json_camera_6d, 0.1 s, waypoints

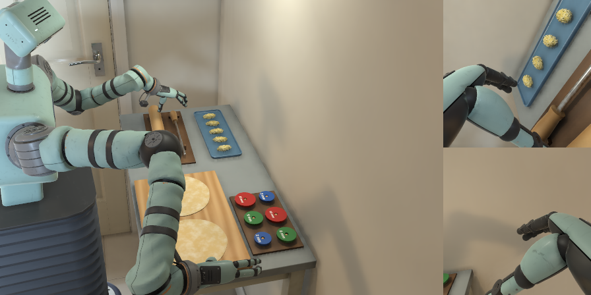R 26 237 990, 35 4 94, 94 0 -35, 81, tips 13 -10 103, 18 89 104, 3 90 105. L -186 -153 1812, 6 57 82, -96 24 -10, 81, tips 13 10 103, 18 -89 104, 3 -90 105. Base. Camera 979, 3 -83 -56
{"right": {"position": [0.026, 0.237, 0.990], "rotation": [0.014, -0.999, 0.040, 0.938, 0.000, -0.348], "gripper": 0.081, "thumb": [0.013, -0.010, 0.103], "index": [0.018, 0.089, 0.104], "middle": [0.003, 0.090, 0.105]}, "left": {"position": [-0.186, -0.153, 1.812], "rotation": [0.256, 0.782, -0.568, -0.965, 0.241, -0.103], "gripper": 0.081, "thumb": [0.013, 0.010, 0.103], "index": [0.018, -0.089, 0.104], "middle": [0.003, -0.090, 0.105]}, "base": [0.000, 0.000, 0.000]}

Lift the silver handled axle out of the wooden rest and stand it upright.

{"right": {"position": [0.097, 0.239, 1.080], "rotation": [-0.159, -0.970, 0.185, 0.986, -0.164, -0.008], "gripper": 0.081, "thumb": [0.013, -0.010, 0.103], "index": [0.018, 0.089, 0.104], "middle": [0.003, 0.089, 0.105]}, "left": {"position": [-0.186, -0.152, 1.812], "rotation": [0.250, 0.779, -0.575, -0.967, 0.236, -0.100], "gripper": 0.081, "thumb": [0.013, 0.010, 0.103], "index": [0.018, -0.089, 0.104], "middle": [0.003, -0.089, 0.105]}, "base": [0.000, -0.001, 0.000]}
